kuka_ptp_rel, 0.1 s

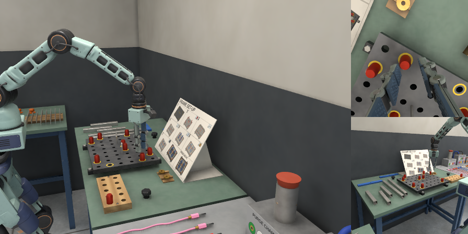R joints 25 48 7 80 -6 52 31, 581 -207 915, 1 0 -100, -74 -68 0, 34. Torso joints 390. Base. Camera 215 -1489 1454, 37 88 -29, 92 -39 -1

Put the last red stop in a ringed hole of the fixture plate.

PTP_REL {A1 2.15, A2 -1.11, A3 -0.07, A4 1.33, A5 0.17, A6 -0.21, A7 -2.19}
